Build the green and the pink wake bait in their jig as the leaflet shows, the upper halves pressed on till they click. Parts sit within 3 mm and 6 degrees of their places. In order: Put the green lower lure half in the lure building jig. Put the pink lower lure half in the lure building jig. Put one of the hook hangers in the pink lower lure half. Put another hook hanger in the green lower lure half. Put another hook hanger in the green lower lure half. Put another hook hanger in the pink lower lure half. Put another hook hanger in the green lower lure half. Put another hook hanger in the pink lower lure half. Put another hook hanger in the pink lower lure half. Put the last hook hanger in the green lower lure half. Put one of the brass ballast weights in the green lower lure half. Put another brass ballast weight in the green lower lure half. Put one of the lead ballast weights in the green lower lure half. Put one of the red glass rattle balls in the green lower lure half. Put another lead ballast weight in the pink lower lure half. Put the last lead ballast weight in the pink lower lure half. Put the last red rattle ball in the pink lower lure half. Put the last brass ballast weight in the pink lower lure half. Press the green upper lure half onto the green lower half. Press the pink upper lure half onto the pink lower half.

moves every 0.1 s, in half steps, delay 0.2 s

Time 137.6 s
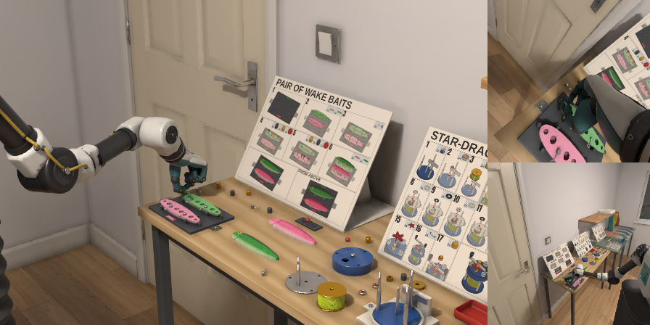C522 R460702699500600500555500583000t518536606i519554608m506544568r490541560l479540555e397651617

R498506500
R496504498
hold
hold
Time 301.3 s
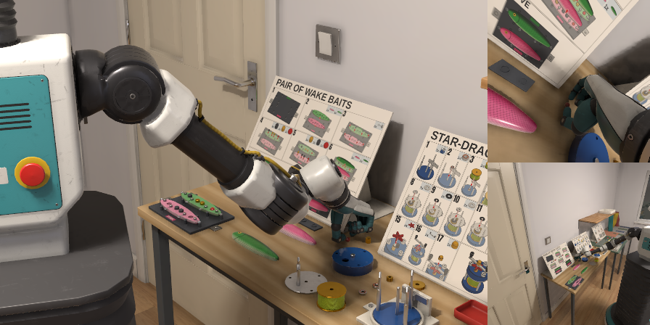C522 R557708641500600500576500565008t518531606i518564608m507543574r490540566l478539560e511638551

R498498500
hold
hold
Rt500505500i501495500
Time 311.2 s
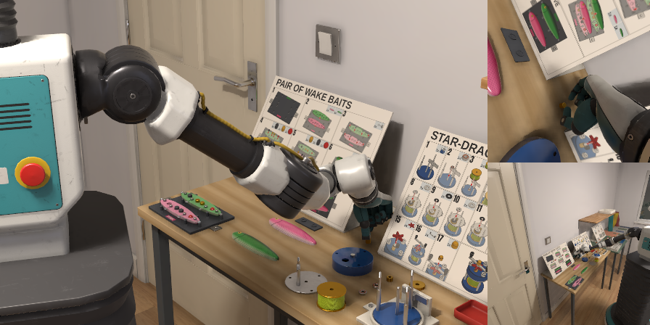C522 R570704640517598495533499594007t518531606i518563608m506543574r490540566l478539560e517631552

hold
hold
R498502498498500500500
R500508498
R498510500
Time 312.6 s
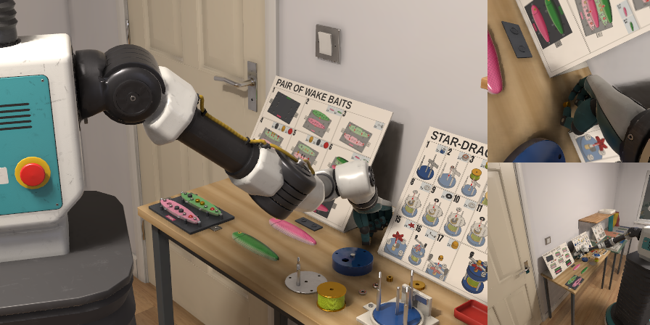C522 R570708640516598494533500594007t518531606i518563608m506543574r490540566l478539560e514633555

hold
hold
Rt500505500i501495500
hold
Ri501495500
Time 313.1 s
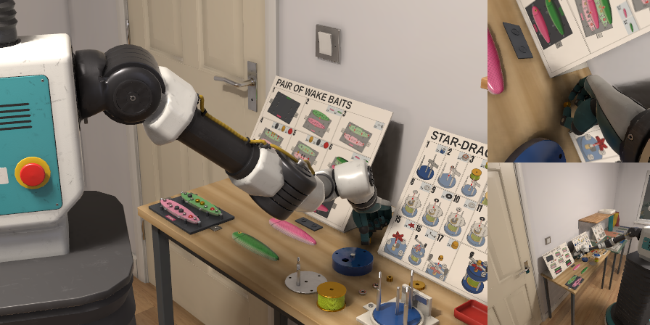C522 R569708640516598494533500594007t518531606i518563608m506543574r490540566l478539560e515633554

Ri500495500
Rt500498499i500498499
Rt500501498i500497497m500500498r500501498l501500498
R496496498t501503497i501497497m500500497r500500497
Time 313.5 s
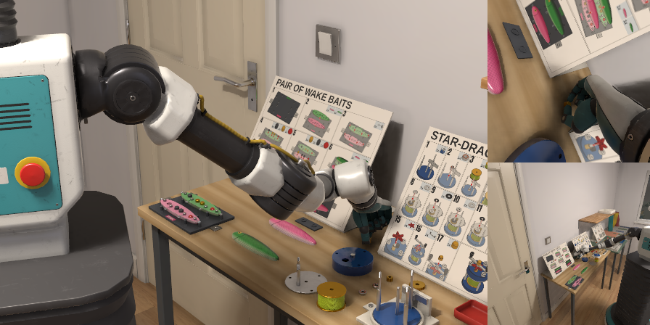C522 R569708640516598494533500594001t518535607i518558609m506543574r490540566l478539560e515633554

Rt501504498i501496498m500500497r500500497l501501497
Ri500497499m500500497r500500497
Rt500501500i500498500m500500497r500500497l500500498
Rm500500497r500500497l500500498
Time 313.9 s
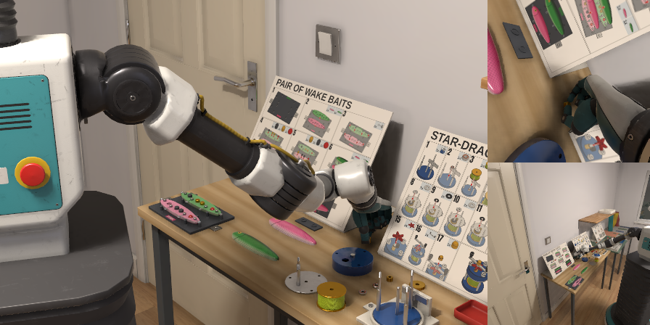C522 R569708640516598494533500594001t518535605i519557607m506543571r490540563l479540557e515633554

Rm500500497r500501498
R496492498m500500499
R496484498
R492466500502500502500
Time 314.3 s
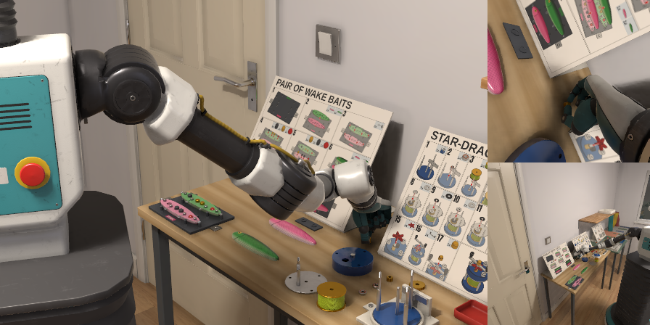C522 R569707640516598494533500594001t518535606i518557608m506544568r490540561l479540555e515633554

R484444503502500504500t500503499i501497499
R461440510502500506500
R435450520503502508500
R414468529503502508500
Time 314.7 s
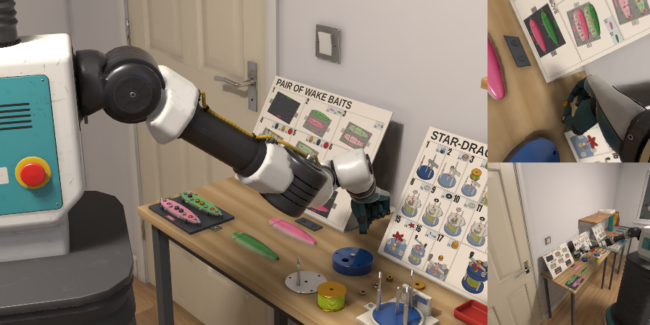C522 R567700641515599495533500594001t518534606i519557608m506544568r490541560l479540555e519630550

R406484532503502508500
R404494534503502510500
R404498534501500510500
R406496532501500508500
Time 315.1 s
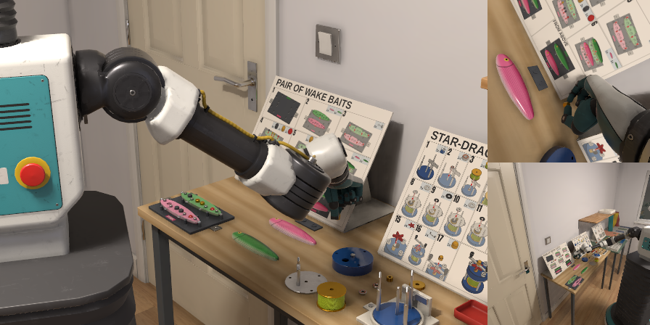C522 R552695646510599497534499594001t518534606i519557608m506544568r490541560l479540555e520630547

R406498532503500508500
R420504527503502508500
R445518519502502506500
R469520508502500504500
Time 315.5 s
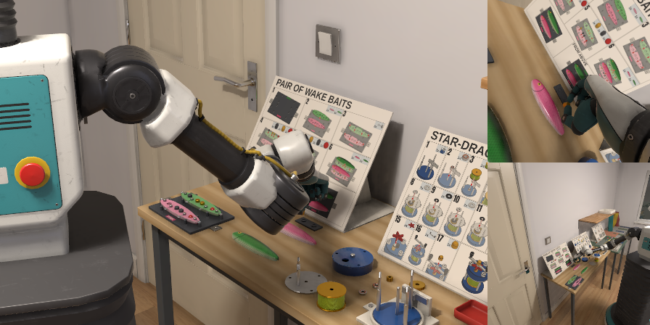C522 R530695654502600499535500594001t518534606i519557608m506544568r490541560l479540555e511638551

R488510503
hold
hold
hold
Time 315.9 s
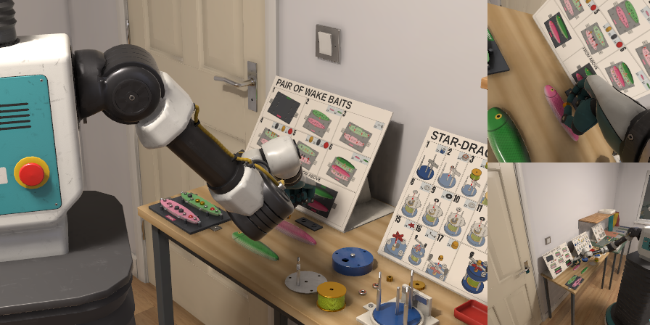C522 R525699656500600500535500594001t518534606i519557608m506544568r490541560l479540555e505642553

hold
hold
R500498498
hold
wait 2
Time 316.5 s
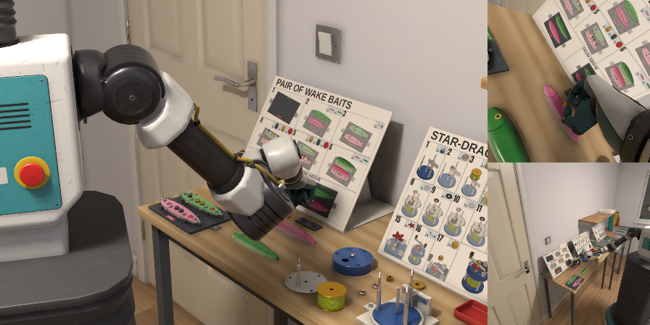C522 R525699656500600500535500594001t518534606i519557608m506544568r490541560l479540555e505642553

B502503500
B510512500
B520525500
B528536499
B533542499
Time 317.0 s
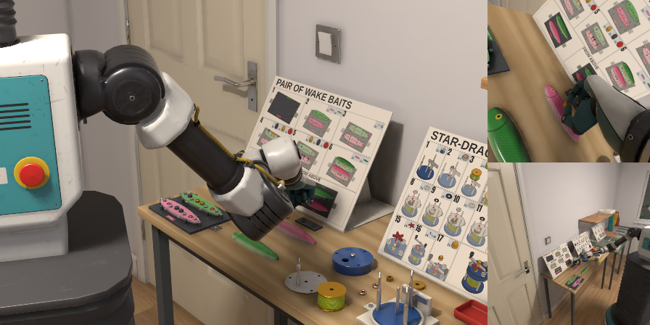C522 R524699656499600500535500594001t518534606i519557608m506544568r490541560l479540555e503642554

B533543500
B529537500
B521527500
B512514499
